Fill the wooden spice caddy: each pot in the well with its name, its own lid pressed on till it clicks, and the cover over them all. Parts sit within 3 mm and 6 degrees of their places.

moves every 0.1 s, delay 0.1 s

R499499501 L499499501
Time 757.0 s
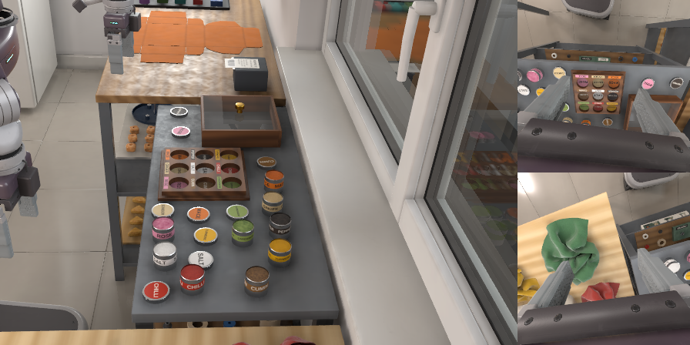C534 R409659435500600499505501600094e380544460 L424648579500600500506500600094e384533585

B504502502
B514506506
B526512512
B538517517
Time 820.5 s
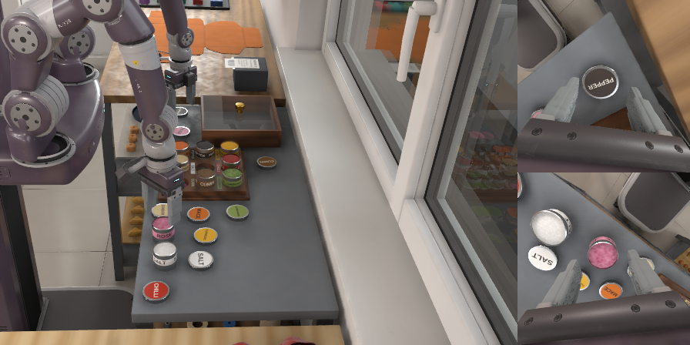C534 R456706513500600501423500564068e433584514 L450719664500600500564500577070e429596648

R499518498
R500519499
R499517499
R499514499
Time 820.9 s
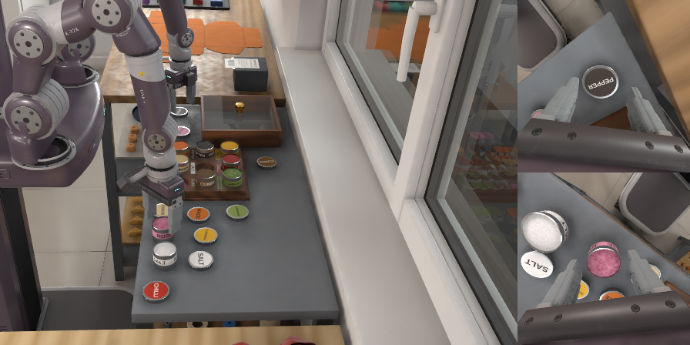C534 R456714512500600500423500564068e438590514 L450719664500600500564500577070e428597647

R498509499
R499504500
hold
hold
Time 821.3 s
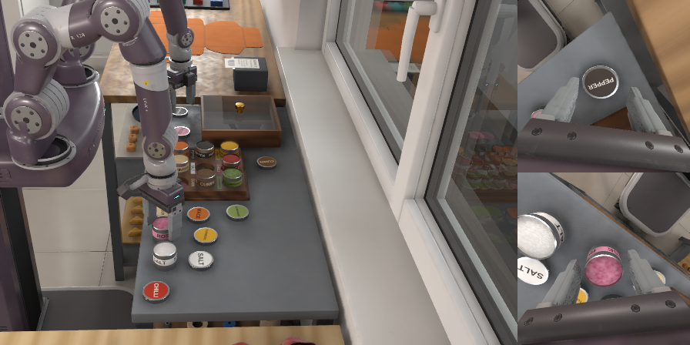C534 R456717513500600500423500564068e440592514 L450719664500600500564500577070e428597647

hold
R499499499500500500460
R499499499500500500460
R499499500500500500460
R499500500500500500490
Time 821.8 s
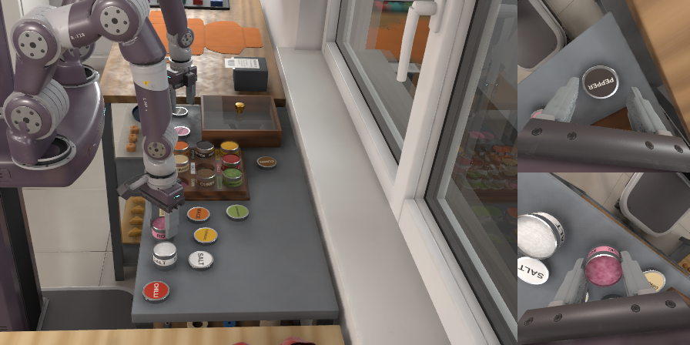C534 R456717512500600500423500564049e440592514 L450719664500600500564500577070e428597647

R500493501500500500490
R500480504500500500490
R501470513
R501467526
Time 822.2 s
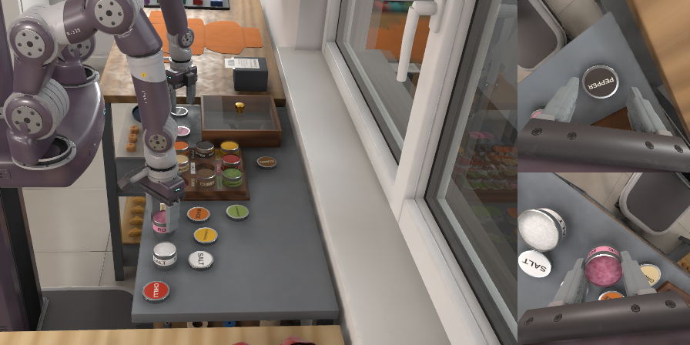C534 R457709515500600499423501564049e434586516 L450719664500600500564500577070e428597647

R502470537
R504476544
R504484548
R505489550
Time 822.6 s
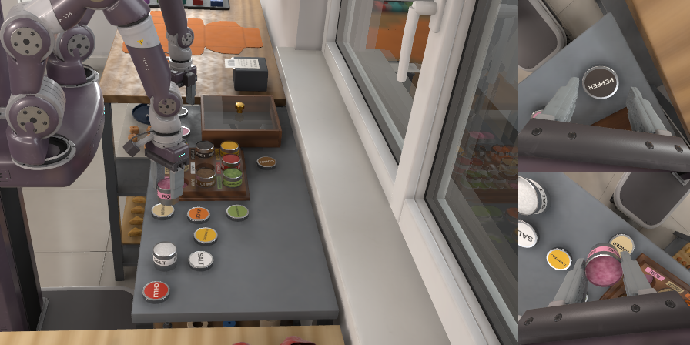C534 R458699533500600498423501564049e427581526 L450719664500600500564500577070e428597647

R505494551
R504498551
R503503546
R502507537
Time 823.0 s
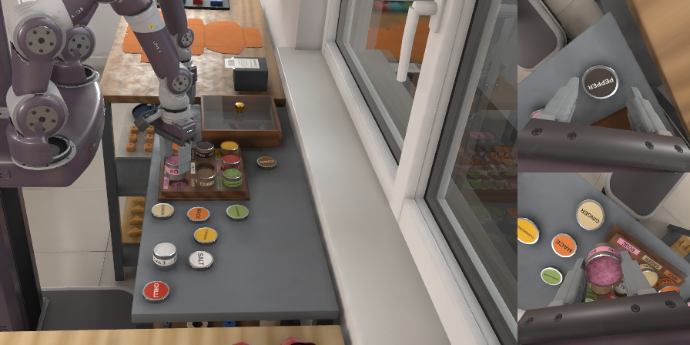C534 R460698555500600498423501564049e427583537 L450719664500600500564500577070e428597647

R502507524
R500504510
hold
hold
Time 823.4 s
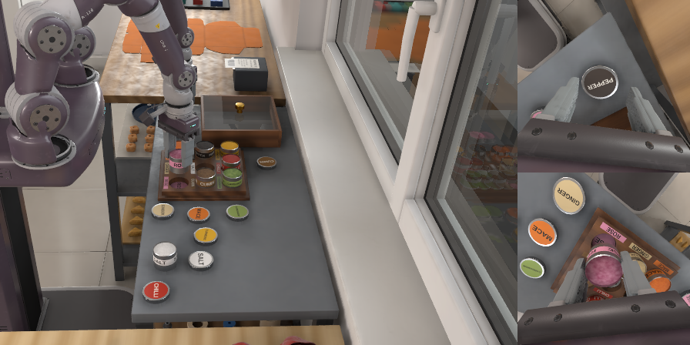C534 R460700561500600500423500564049e429585541 L450719664500600500564500577070e428597647

hold
R499511499
R499522498
R499522498
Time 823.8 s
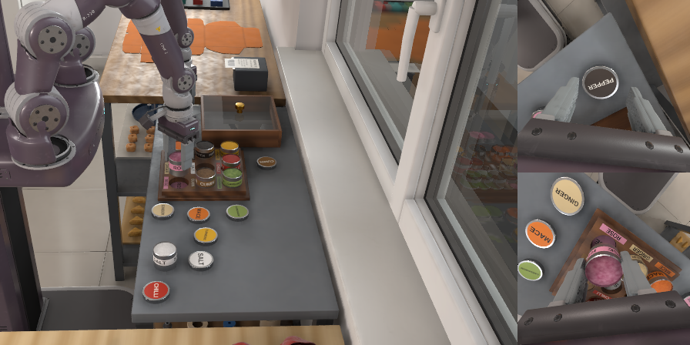C534 R460705561500600500423500564049e432588542 L450719664500600500564500577070e428597647

R499517498
R499513499
R499511499
R498509499
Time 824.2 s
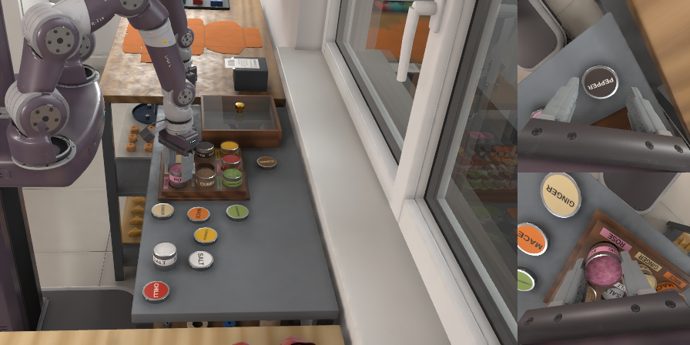C534 R460712561500600500423500564049e435592545 L450719664500600500564500577070e428597647

R499508499
R499504499
hold
hold
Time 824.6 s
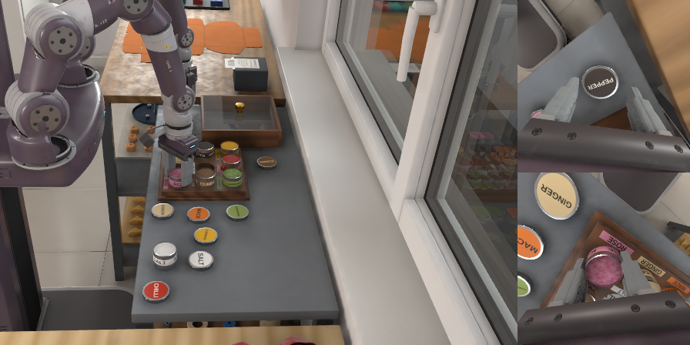C534 R460714561500600500423500564049e436594545 L450719664500600500564500577070e428597647

R499500499500500500520
hold
hold
R500499499
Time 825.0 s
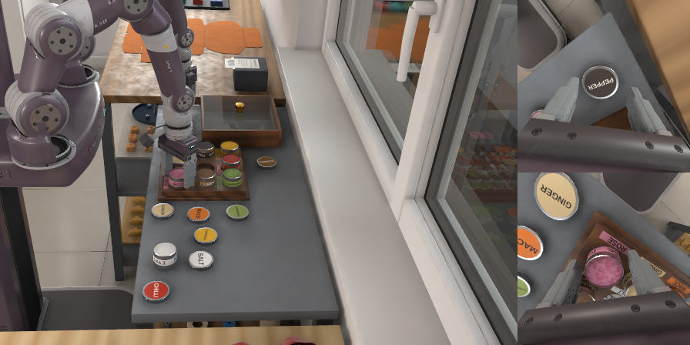C534 R460714561500600500423500564069e436594545 L450719664500600500564500577070e428597647

R500492499
R499480499
R498473489
R498475472
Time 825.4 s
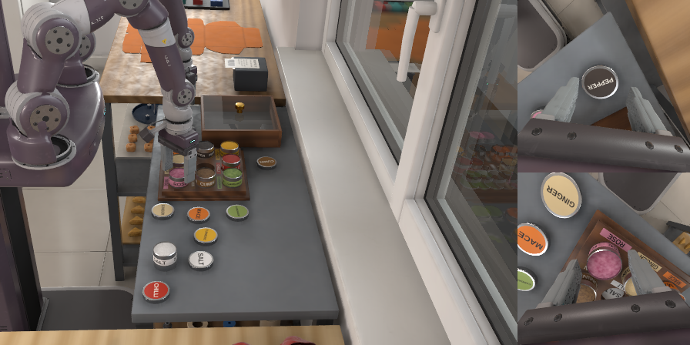C534 R460707559500600500423500564069e433589542 L450719664500600500564500577070e428597647

R499482458
R499488451
R498494449
R498497449
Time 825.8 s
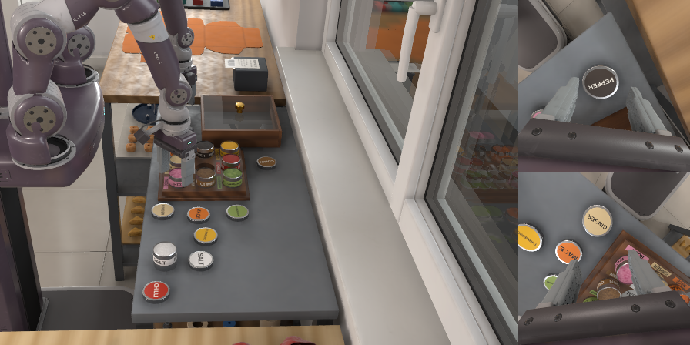C534 R460702540500600501423499564069e430583529 L450719664500600500564500577070e428597647

R497498448
R497500448
R498501448
R498502447
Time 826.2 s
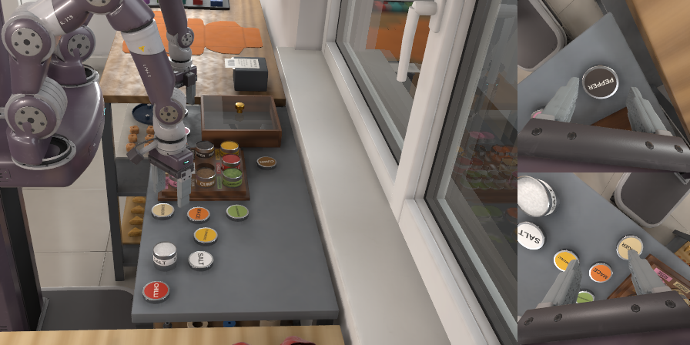C534 R460702518500600501423499564069e430582517 L450719664500600500564500577070e428597647

R497504448
R497506449499501499500
R498508454
R498509463
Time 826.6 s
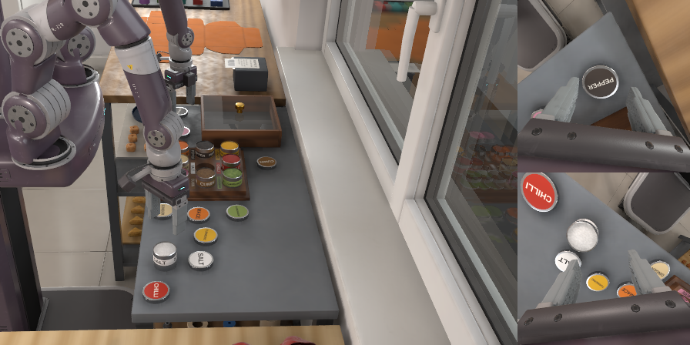C534 R460704497501600501424500564069e432584505 L450719664500600500564500577070e428597647

R498508475
hold
R499501497
hold
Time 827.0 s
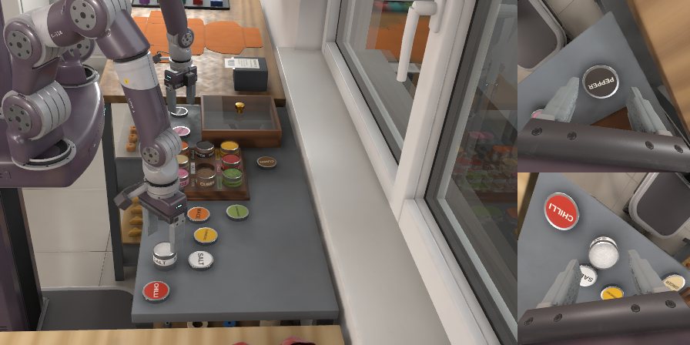C534 R460706491500600500424500564069e433586501 L450719664500600500564500577070e428597647

hold
R499508499
R499517499
R499520500
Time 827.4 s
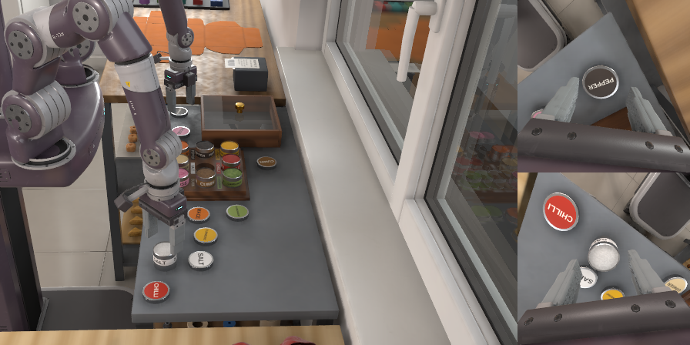C534 R460710490500600500424500565069e436589500 L450719664500600500564500577070e428597647

R499517500
R498513500
R498508499
R499503499
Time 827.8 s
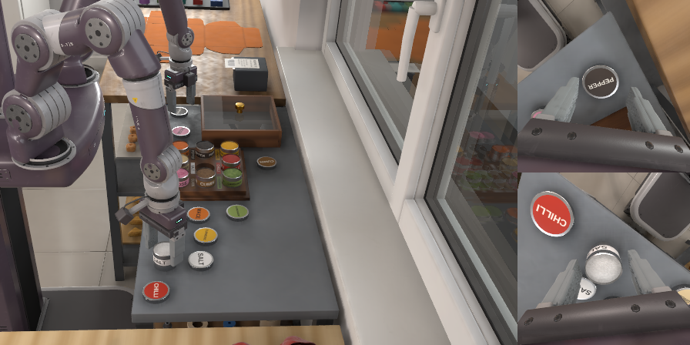C534 R460716490500600500424500564069e439593499 L450719664500600500564500577070e428597647

R500501500
hold
R499499500
R499499500500500500460
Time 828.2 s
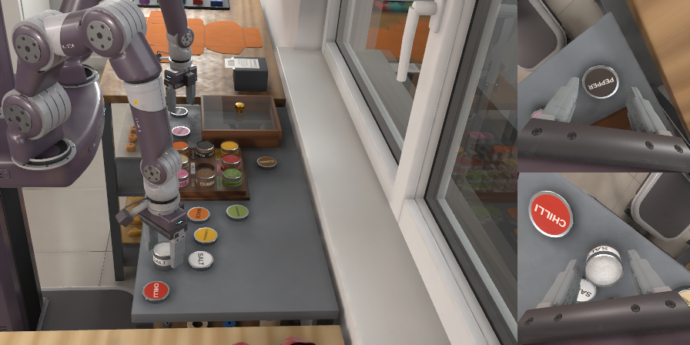C534 R460717490500600500424500564069e440594499 L450719664500600500564500577070e428597647

R499499500500500500460
R499499500500500500460
R499499499500500500490
R500498501500500500490
R501491509500500500490
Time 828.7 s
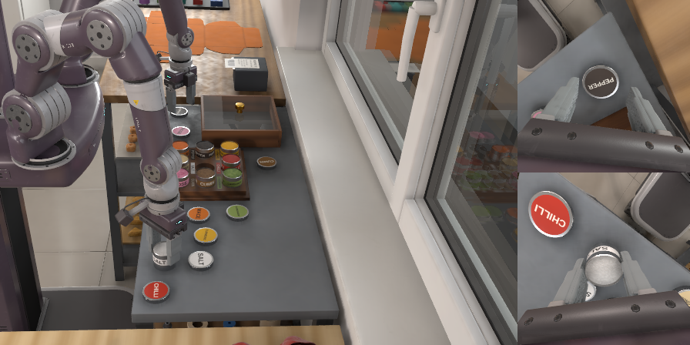C534 R460717490500600500424500565049e439593499 L450719664500600500564500577070e428597647

R503483520
R506480534
R508482544
R508485550
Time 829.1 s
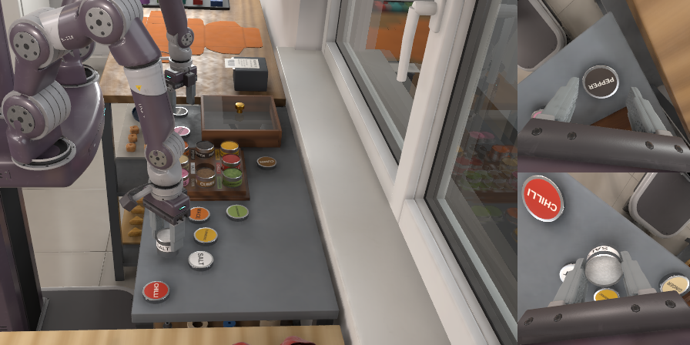C534 R462710501500600499424501565049e437588509 L450719664500600500564500577070e428597647

R508487550
R509488551
R509490551
R509491551
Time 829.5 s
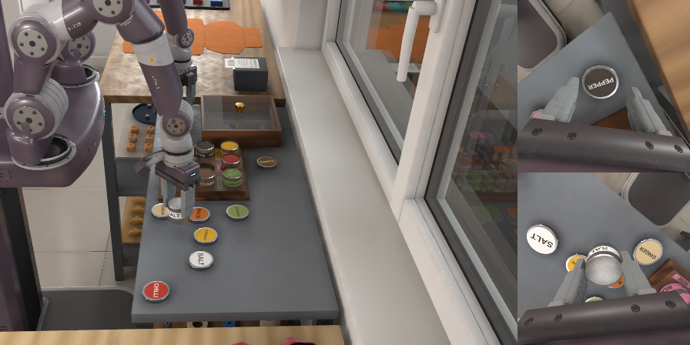C534 R466705523501600499424501565049e435585523 L450719664500600500564500577070e428597647

R509491551501499501500
R509492551
R509493551
R509493551
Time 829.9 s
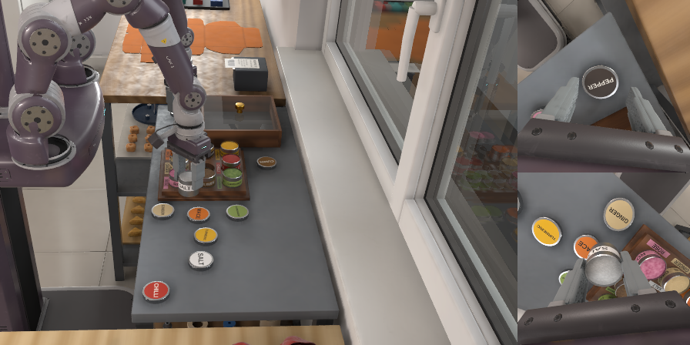C534 R469701545500600498423501564049e435586535 L450719664500600500564500577070e428597647

R509494551
R509496552
R509498551
R507501543
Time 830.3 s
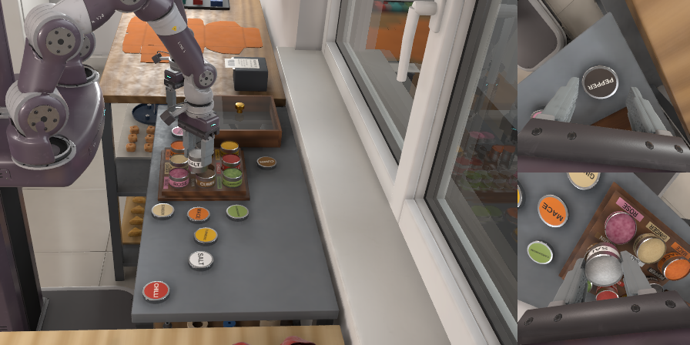C534 R473699568500600498423501564049e436590546 L450719664500600500564500577070e428597647

R506503533
R503502518
hold
hold
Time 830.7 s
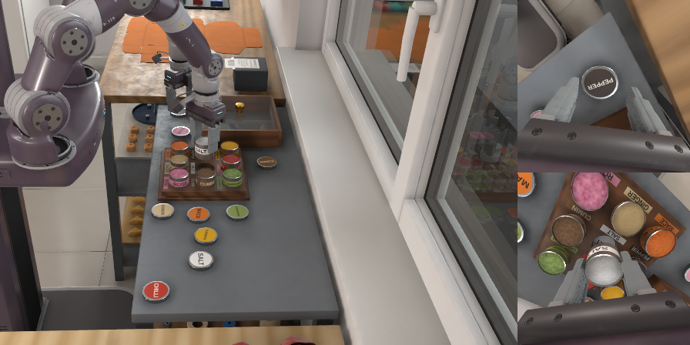C534 R475700580500600499423501564049e437593551 L450719664500600500564500577070e428597647

hold
R500511498 L496502499
R500522498 L493505499
R500522499 L495507499
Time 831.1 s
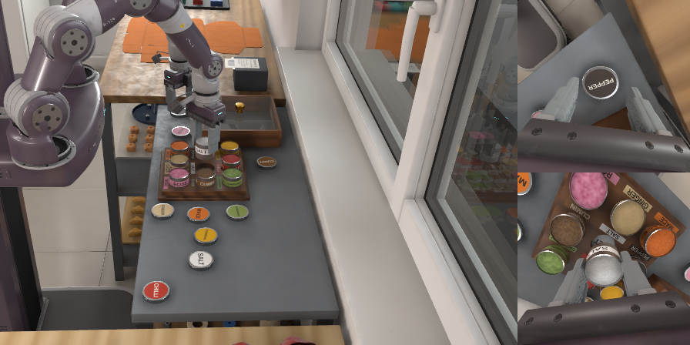C534 R475704579500600499423500564049e439596552 L449720664500600500564500577070e428597648

R500517499 L498508499
R499513499 L498508499
R499510499 L498506499
R499508499
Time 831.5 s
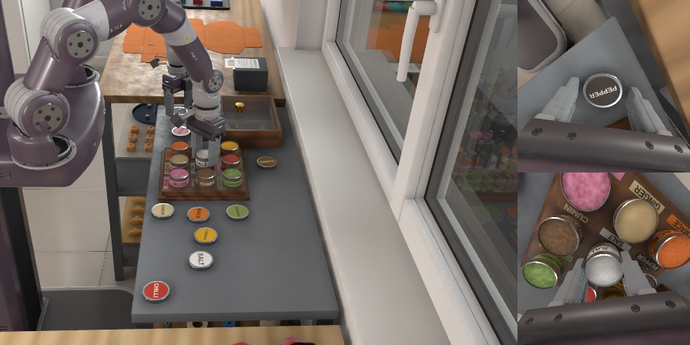C534 R476711579500600499423500564049e441600554 L448723664500600500564501577070e429600649

R499507499 L500500500
R499504499
R499501499
hold
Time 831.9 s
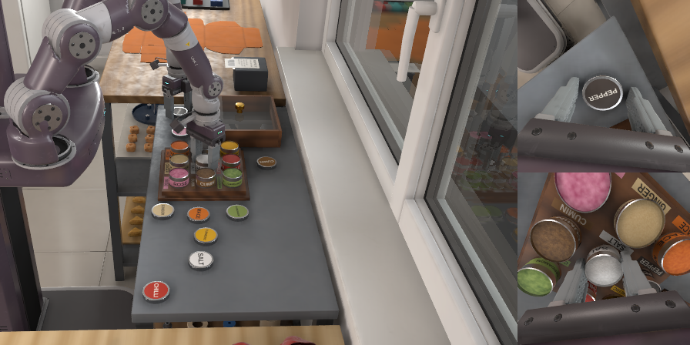C534 R476714579500600500423500564049e442602554 L448724664500600500564500577070e429600649

hold
hold
hold
L499498498
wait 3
R499500499500500500521 L499499499500500500460
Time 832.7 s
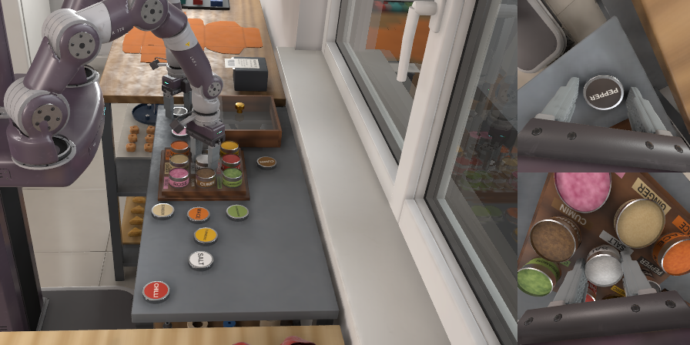C534 R476714579500600500423500564049e442602554 L448724664500600500564500577070e429600649

L499499499500500500460
R499500499 L499498499500500500460
L499498499500500500490
R499491499 L500493496500500500490
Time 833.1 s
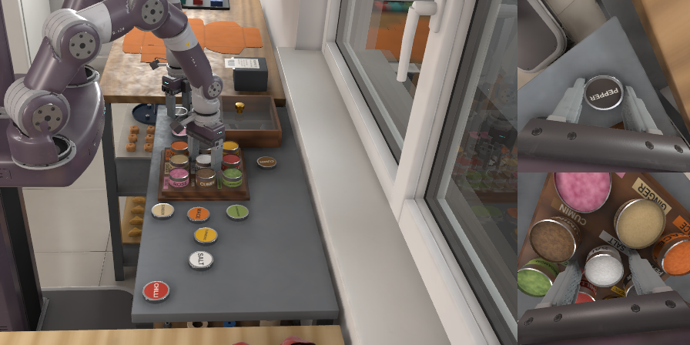C534 R476714579500600500423500564070e442602554 L448724664500600500564501577054e429600649

R499477498 L503483491500500500490
R500473486 L506476480
R501479465 L509474466
R502489450 L513476458500500500500
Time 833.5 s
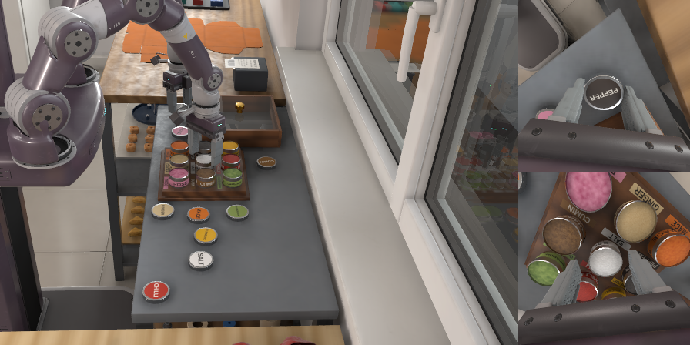C534 R476706575500600500423500564070e439594548 L450716658500600500564500577054e428593641

R503497444 L515480454
R503502444 L515484453
R502505444 L516485453
R501507445 L515487453
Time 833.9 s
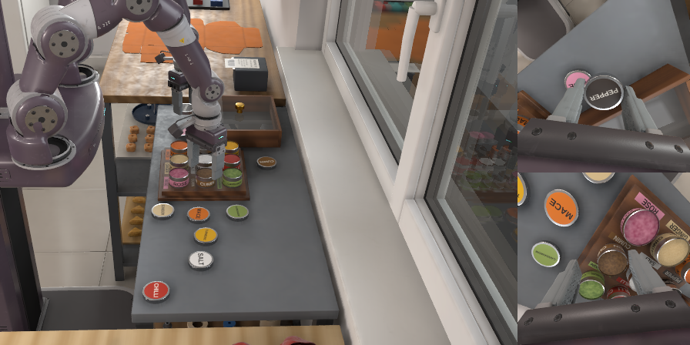C534 R478705552500600500423500564070e441591535 L457708639500600501564499577054e429587627

R502508445 L515489452
R502511445 L516490451
R502513445 L516491451
R502514451 L516493451
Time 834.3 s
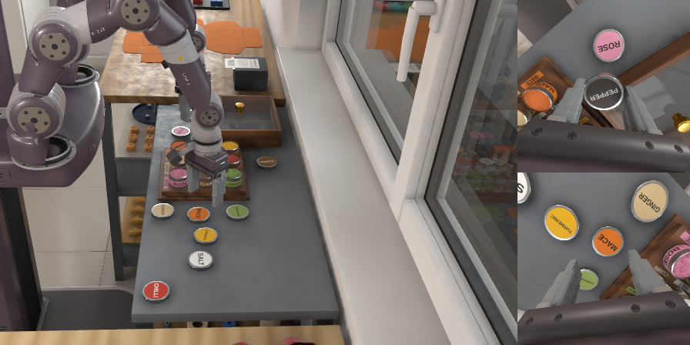C534 R479710529499600501423499564070e445593522 L464704619500600501564499577054e430585614

R501515460 L516495451
R500512474 L514498456
R500506488 L511502464
L507503477
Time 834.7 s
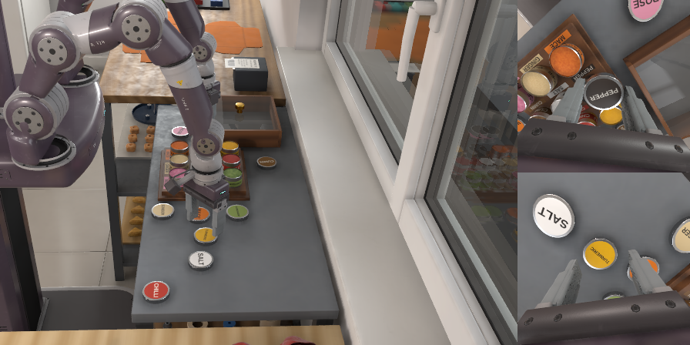C534 R480715514499600500423499564070e448597515 L471702600499600501564499577054e433587604

hold
L500500498499500499500
hold
R499499500
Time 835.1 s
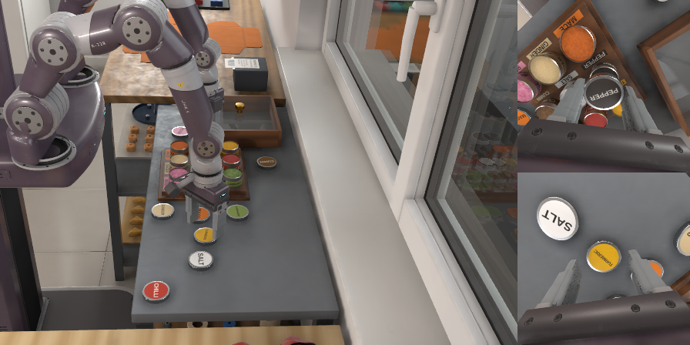C534 R480715514500600499423500564070e448597515 L472703596500600500564500577054e433588603

R499504500 L499505501
R499512500 L499514502
R500516500 L499517502
R500514500 L499515501
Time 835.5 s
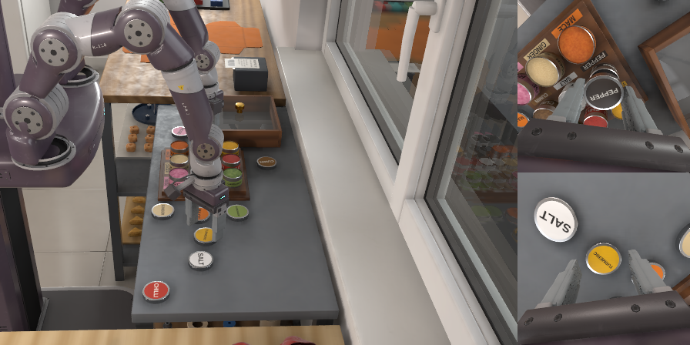C534 R480719514500600499423500564070e451600515 L472707596500600500564500577054e436591603

R499509500501500499500 L498512501
L499511500
L499511500
R500499501 L499510501
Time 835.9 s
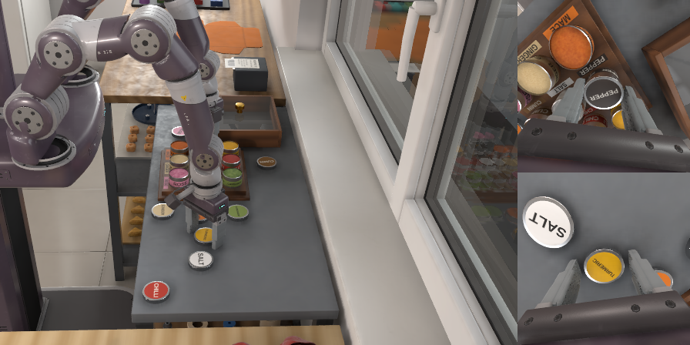C534 R480722514500600500423500564070e452602515 L472712596500600500564500577054e439593602

L499511501
hold
L499508500
L499503500
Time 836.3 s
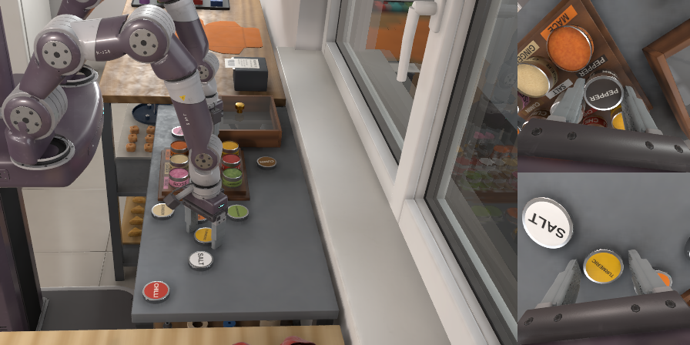C534 R480722514500600500423500564070e452602515 L472713596501600500564500577054e439594602

L499501500
hold
hold
hold
hold
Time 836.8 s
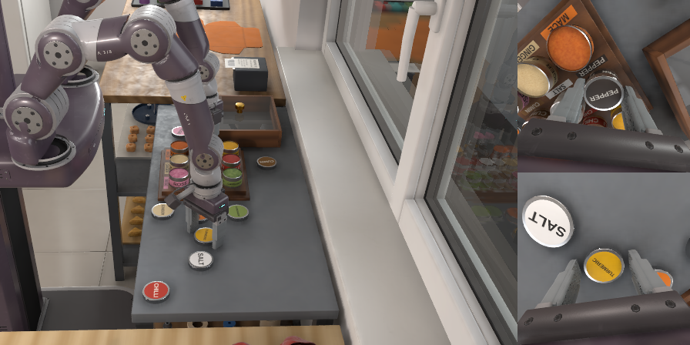C534 R481722514500600500423500564070e452602515 L472712596500600500564500577054e439594602

hold
R499499501
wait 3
L499499500
hold
hold
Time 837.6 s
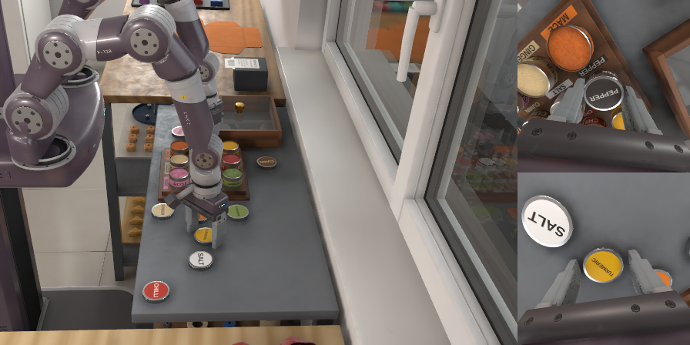C534 R481722514500600500423500564070e452602515 L472712596500600500564500577054e439594602

hold
R499499500500500500460 L499499500500500500516
R500499500500500500460
R500499500500500500460
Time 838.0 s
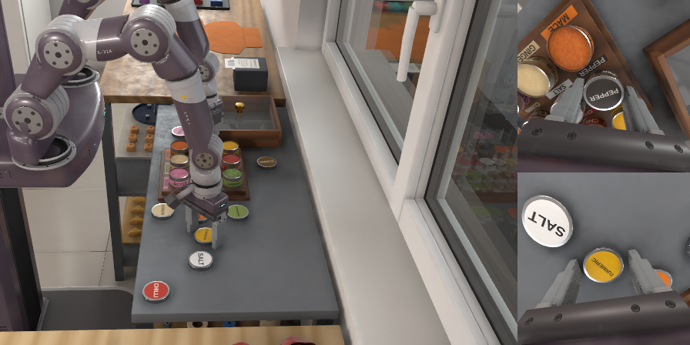C534 R481722514500600500423500564055e452602515 L472712596500600500564500577070e439594602

R499500501500500500490
R499496503500500500490 L499496501
R500486509500500500490 L498486502
R502478519 L495478508
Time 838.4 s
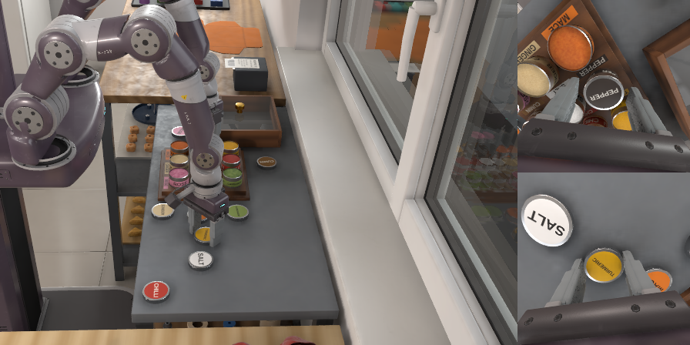C534 R481721515500600500423500564054e451600516 L472711596500600500564500577070e437592603

R504475532 L487477522
R505477543 L482483534
R506481548 L479494540
R506484549 L478503542
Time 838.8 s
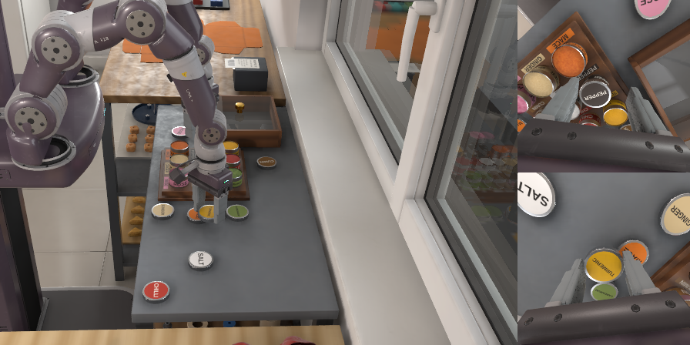C534 R482711529500600500423500564054e446594526 L467703606501600500564500577070e430585610

R506486549 L478509541
R506488549 L478514540
R506490549 L479519538
R507491549 L481522533
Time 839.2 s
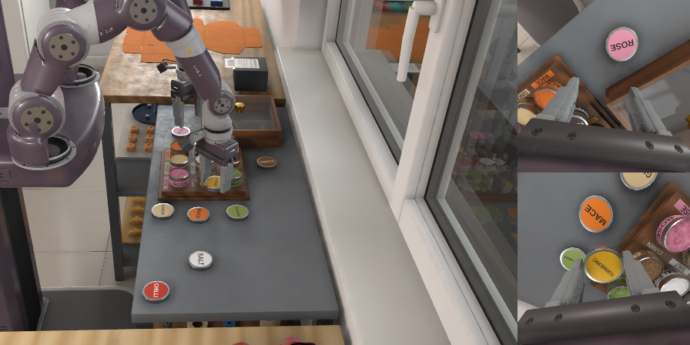C534 R485705551500600500423500564054e444594538 L457708624500600499564500577070e429587621

R507492550 L486523523
R507492550 L492519513
R506493550 L496510506
R506495550
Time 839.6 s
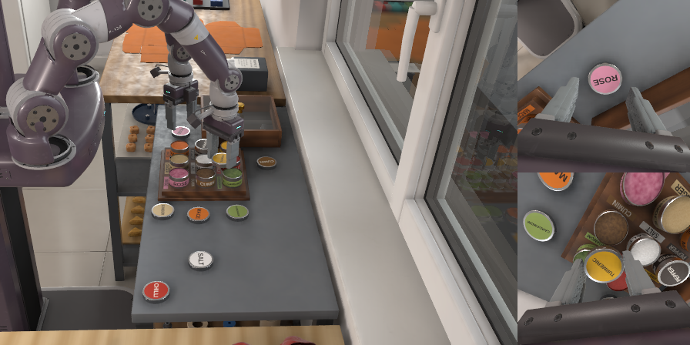C534 R488702572500600500423500564054e444598549 L453716632500600499564500577070e433592627

R506496550
R506498547500500500500
R505502539
R503504527501500500500
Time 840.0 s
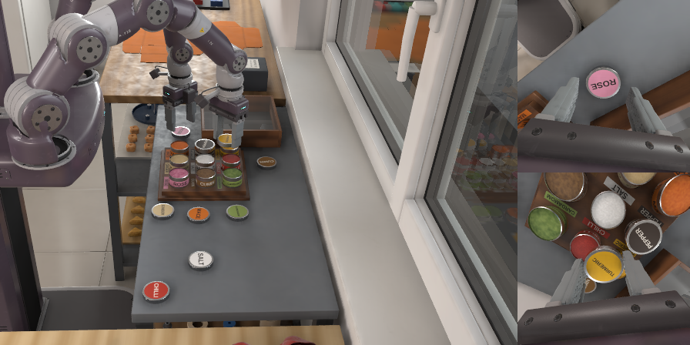C534 R490701593500600499423501564054e445606559 L452717633500600500564500577070e433592627

R501503513
hold
hold
hold
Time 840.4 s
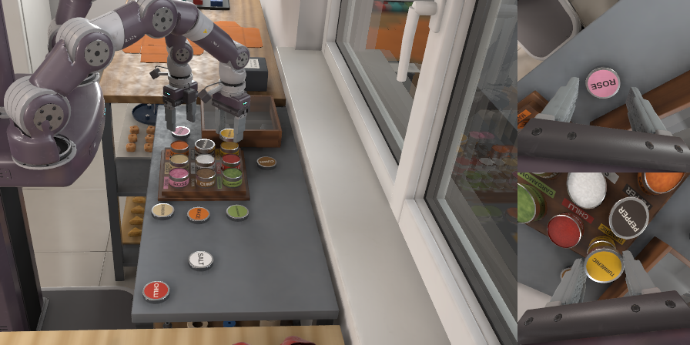C534 R491702598500600500423500564054e446608561 L452717633500600500564500577070e433592627

R500499499
hold
R500499498
hold
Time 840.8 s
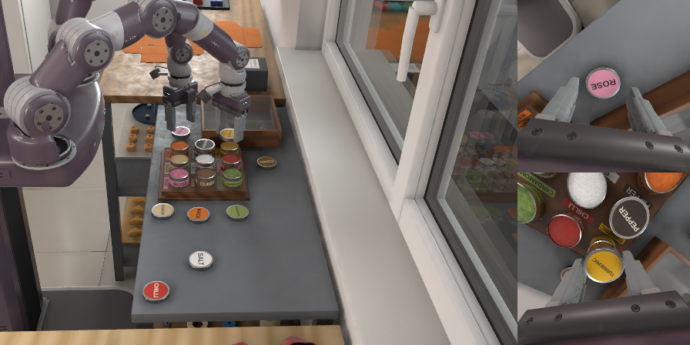C534 R491702598500600500423500564054e446608561 L452717633500600500564500577070e433592627

hold
hold
R500507498
R500515497
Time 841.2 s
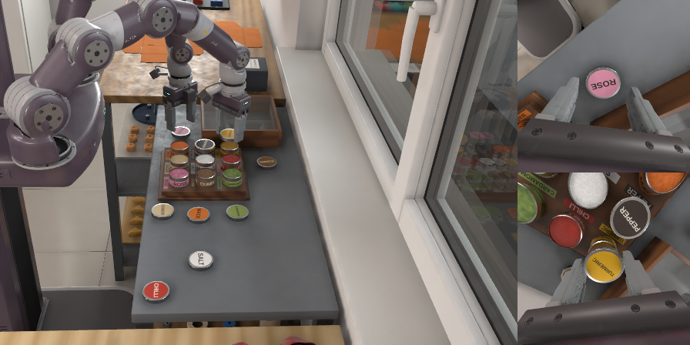C534 R491703598500600500423500564054e446609561 L452717633500600500564500577070e433592627

R499516498
R499513498
R499511499
R499511499
